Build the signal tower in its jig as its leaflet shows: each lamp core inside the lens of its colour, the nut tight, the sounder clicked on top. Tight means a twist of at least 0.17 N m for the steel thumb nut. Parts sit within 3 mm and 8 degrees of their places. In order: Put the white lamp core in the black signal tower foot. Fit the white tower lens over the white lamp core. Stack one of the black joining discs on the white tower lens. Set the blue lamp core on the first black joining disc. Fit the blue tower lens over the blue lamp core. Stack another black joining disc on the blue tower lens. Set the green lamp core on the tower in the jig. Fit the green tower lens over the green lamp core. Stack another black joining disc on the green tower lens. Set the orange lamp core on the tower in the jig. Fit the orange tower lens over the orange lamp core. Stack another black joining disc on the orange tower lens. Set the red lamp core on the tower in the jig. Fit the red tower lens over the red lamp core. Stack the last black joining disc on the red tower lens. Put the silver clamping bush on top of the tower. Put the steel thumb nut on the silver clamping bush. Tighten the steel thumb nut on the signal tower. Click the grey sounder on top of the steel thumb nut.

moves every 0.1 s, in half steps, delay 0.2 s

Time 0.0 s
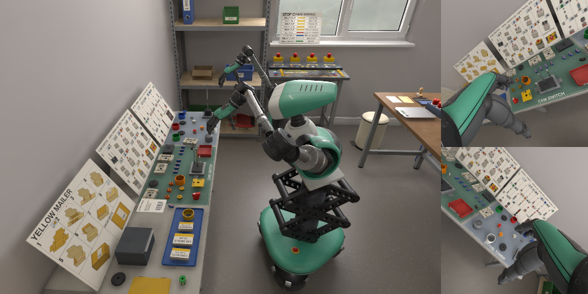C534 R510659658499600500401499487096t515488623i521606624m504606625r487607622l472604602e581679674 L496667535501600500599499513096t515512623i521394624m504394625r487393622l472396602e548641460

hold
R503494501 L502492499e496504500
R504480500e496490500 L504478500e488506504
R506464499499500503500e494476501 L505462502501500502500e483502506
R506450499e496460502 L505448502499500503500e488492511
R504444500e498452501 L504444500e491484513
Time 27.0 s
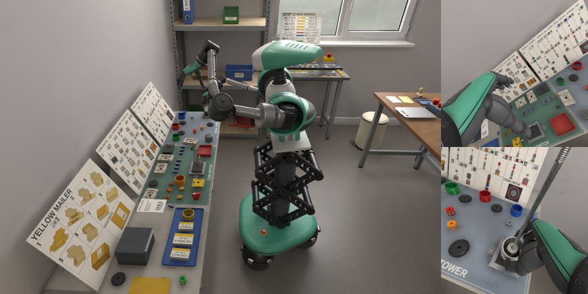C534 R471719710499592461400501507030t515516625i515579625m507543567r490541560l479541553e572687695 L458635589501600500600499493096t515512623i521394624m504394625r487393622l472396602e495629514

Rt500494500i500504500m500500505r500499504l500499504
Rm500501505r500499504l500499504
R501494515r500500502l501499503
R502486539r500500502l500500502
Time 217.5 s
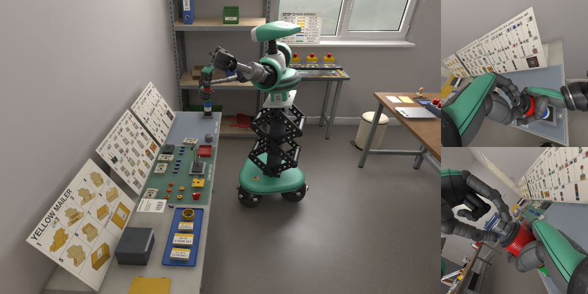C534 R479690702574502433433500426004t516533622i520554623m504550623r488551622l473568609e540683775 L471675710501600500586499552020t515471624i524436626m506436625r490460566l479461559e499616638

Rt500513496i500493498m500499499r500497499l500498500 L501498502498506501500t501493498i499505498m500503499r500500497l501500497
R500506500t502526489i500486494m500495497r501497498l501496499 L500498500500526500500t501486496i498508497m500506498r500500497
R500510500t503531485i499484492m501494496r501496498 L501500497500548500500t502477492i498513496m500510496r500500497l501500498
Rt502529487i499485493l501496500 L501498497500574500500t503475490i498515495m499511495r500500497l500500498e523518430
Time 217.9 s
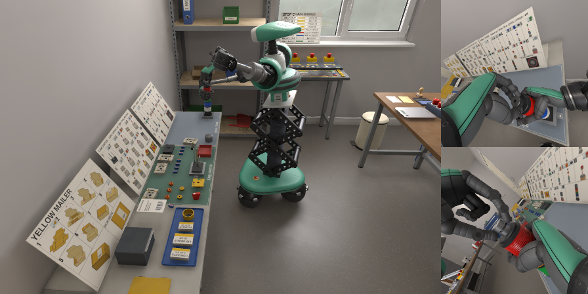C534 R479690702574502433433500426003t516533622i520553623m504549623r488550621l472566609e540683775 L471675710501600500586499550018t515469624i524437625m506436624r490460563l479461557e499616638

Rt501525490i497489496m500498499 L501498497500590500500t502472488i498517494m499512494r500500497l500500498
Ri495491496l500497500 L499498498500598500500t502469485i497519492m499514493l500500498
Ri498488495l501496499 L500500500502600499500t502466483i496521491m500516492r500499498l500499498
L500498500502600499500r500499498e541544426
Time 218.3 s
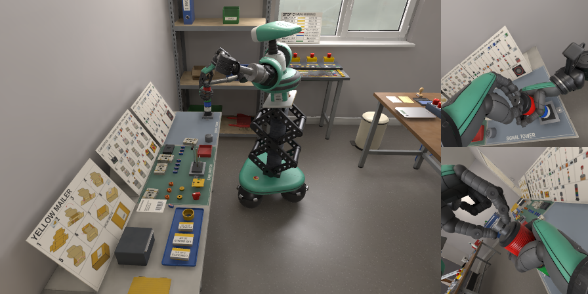C534 R479690702574503433433499426000t518539619i522549621m505544620r488547620l473564609e539683774 L472675710501600499599499516015t517467623i524437625m506438624r490460560l479461555e503620626

Re496496502 L502498499502600499500t501467483l500499499
L500498500502600499500t501468484m500515493r499499499l500499499
Rt500524490 L500498500502600499500
L500500500502600499500t500470485i498521492r499499499l500499499
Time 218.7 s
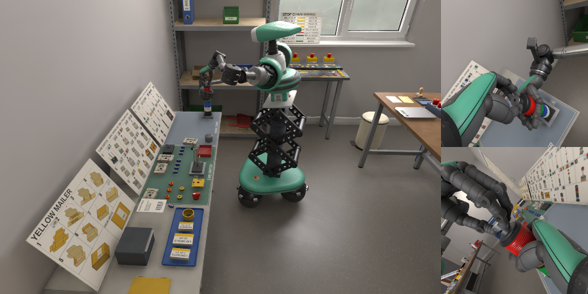C534 R479690701574503433433498426000t517538620i517551622m504544620r489547619l473562608e540684775 L472675710501600499587499450014t517466623i523436625m505438624r491459558l479460552e510628612

L500500500502600499500t500471486i498520492m501514493r500499499
L500498500502600499500
L500498500502600499500t499473487i496518493m501514494r500498499e466504535
L500498500502602499500t498480492i497512496m502510496
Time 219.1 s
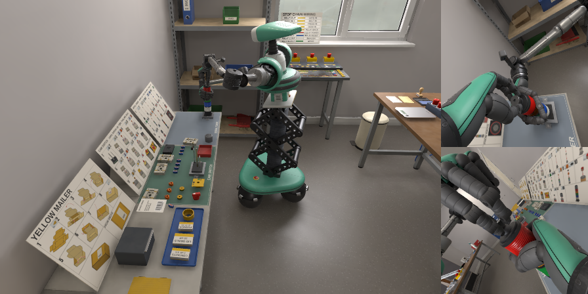C534 R479690701574503432432498426000t516538620i517551622m504544620r489547619l473562608e539683775 L471675709500600499528499404013t517466623i525437625m504438624r490458556l478459551e511633610

Rt500523491i502486494l500498500 L500498500499602498500t497484494i498511497m502509497e455494561
L498500501499600498500t497482493i498511496m502510496
L498500501499600498500t498477491i498512496m501511495
Rt499523491i497491496l500497500 L500500500500600500500t498475489i497513495m500513494e458500582
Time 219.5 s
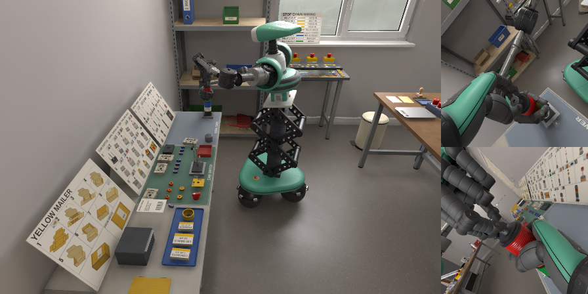C534 R479690701574503432432498426000t516538620i519551622m504544620r489547619l473562608e540683775 L471675709500600500460500408015t516467623i524439625m505437624r490457556l478458551e503634619

Ri497493497r500498499 L498500501500596500500t497478491i499508497m499512494
Ri497491496l500496500 L499500503498584501500t498474489i499505498m499515493
Ri499489495 L498500505498558501500t498481492i500503499m500511495e484492553
L498500505498504501500t498496498i500499500m500503499
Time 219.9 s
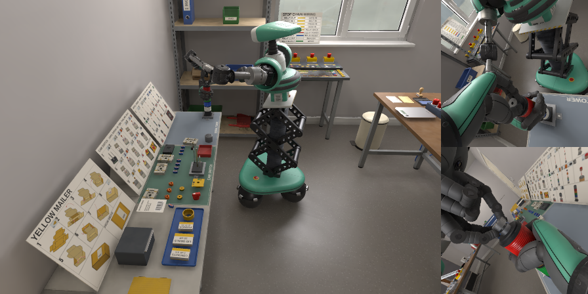C534 R479690702574503432432499426000t516538620i521550622m504544620r488547619l473562608e539683775 L471675709501600501412501453010t517466623i522446622m506437624r490457556l478458551e495634634

Rt499522491l501495499 L498500505498452501500t497505501i500496501m500498501
L499500503499410503500t496506501i500496501m500497501
L498500501499386503500t496505501i500496501m500497500e542500405
L497500499501374502500i500497501m500497500
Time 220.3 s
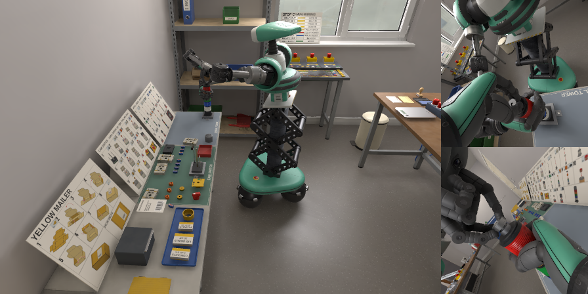C534 R479690702574503432432498426000t516538620i521550622m504544620r488547619l473562609e539683775 L471675710501600500407501463008t520464622i522446622m506437624r490457556l478458551e494633637

L498500501503374501500t498504500i500496500m500496500e559496403
L498498501503380501500i500497500
Rt498521492 L500498500503384501500
L500500500502390499500m500501500
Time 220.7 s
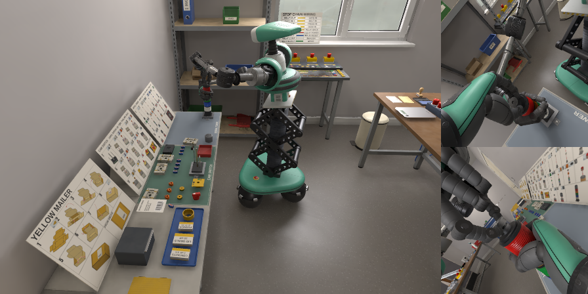C534 R479690702574503433433499426000t516539620i521550622m504544620r488546619l473561608e539683775 L471675709500600499464499407019t517470623i523440624m506433625r490457556l478458551e503634619

L500500500500394500500e528486475
L498500501500394500500t500499500
L498498501501392502500i499503499
L498500501500390500500
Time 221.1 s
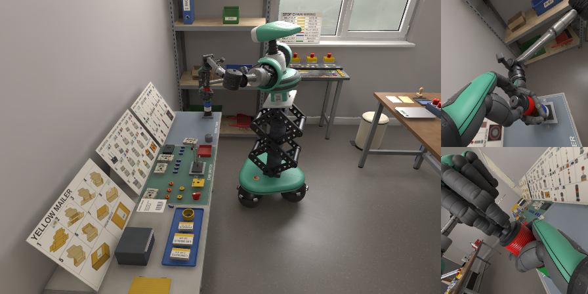C534 R479690702574503433433499426000t516538620i521550622m504544620r488546619l473561608e539682774 L471675709501600500538499408024t516472623i523437624m506432625r490457556l478458551e511632609

L498500501500384500500i499504498e467452555
L498500501498384501500t499501501i500496501m500503500r500503510l501503509
L498498501498396501500t499499502m500499501e463444582
Rt498521493i499490496l502496499 L499498503498422501500i500495502
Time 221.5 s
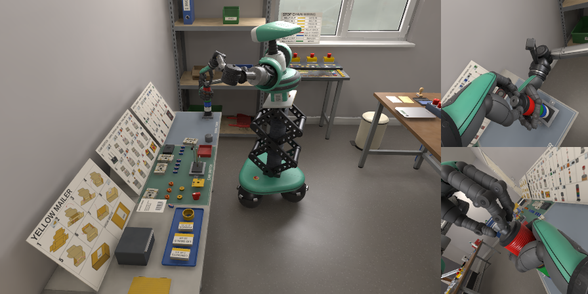C534 R479690701575503433433499425000t516538620i521550622m504544620r488546619l473561608e539682774 L472675710502600500591499459022t516471623i523437623m506432625r490457556l478458551e509626615

L498498501500458500500t499497500m500498500r500500503
L500502500500486500500i501500500m500502499
L500502500500498500500t501486496i500507498m500509497r500500499l500499498
Lt500498500i500504500m500503500r500501500l500499500
